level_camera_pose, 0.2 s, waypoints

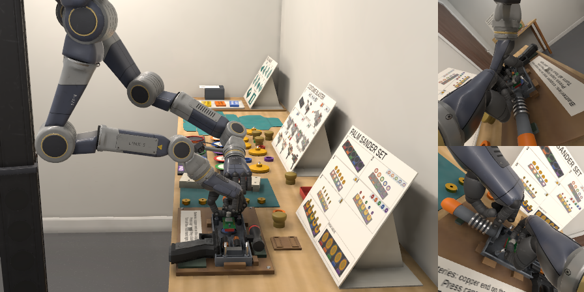R 34 584 1369, 8 100 0, 100 -8 5, 1, tips 18 35 105, 18 58 108, 6 44 67, -10 42 60, -21 40 55. L 41 569 1429, 2 92 -38, -4 38 92, 0, tips 21 -44 80, 17 -51 125, 6 -44 74, -10 -40 66, -22 -39 59. Base. Camera 614, 0 27 96, 100 -1 0
R508646592508600500600492505001t500500500i500500500m500500500r500500500l500500500 L510642607502592462496538592000t500500500i500500500m500500500r500500500l500500500 B500500500

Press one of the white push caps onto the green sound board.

R509647592508600500600492505000t500501500i500498499r499500499 L510644607502593463496537593000t500500501i498492501
